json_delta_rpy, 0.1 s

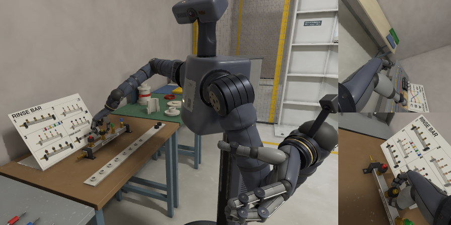R 492 -390 91, 0 0 -100, 100 2 0, 34, tips 15 22 124, 24 71 125, 6 71 126, -10 40 66, -21 39 59. L 221 495 362, 95 -30 5, -30 -90 33, 96, tips 15 12 123, 21 -106 124, 4 -106 125, -13 -107 122, -28 -104 102. Base. Camera 385 766 575, -22 -92 -33, -97 25 -3

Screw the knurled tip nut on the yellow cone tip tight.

{"right": {"position": {"x": 0.6, "y": -0.4, "z": 0.4}, "rotation": {"roll": 0.0, "pitch": -0.2, "yaw": 1.1}, "grip": 0.36}}
